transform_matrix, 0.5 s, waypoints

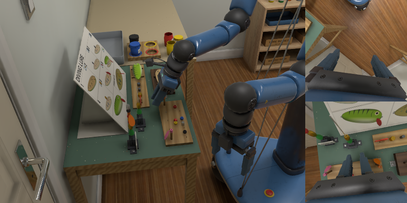R 595 2 101, 46 -7 -88, -17 -99 0, 25. L 478 376 132, 0 0 -100, -42 91 0, 94. Camera 814 897 814, -18 -77 -62, -96 26 -5
right matrix: 0.870 -0.165 0.464 0.595 -0.148 -0.986 -0.074 0.002 0.470 -0.005 -0.883 0.101; gripper: 0.025
left matrix: -0.905 -0.425 -0.001 0.478 -0.424 0.905 -0.004 0.376 0.003 -0.003 -1.000 0.132; gripper: 0.094

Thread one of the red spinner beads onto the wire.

right matrix: 0.871 -0.166 0.462 0.515 -0.148 -0.986 -0.075 -0.031 0.468 -0.003 -0.884 0.058; gripper: 0.022
left matrix: -0.905 -0.424 -0.001 0.478 -0.424 0.905 -0.004 0.376 0.002 -0.003 -1.000 0.132
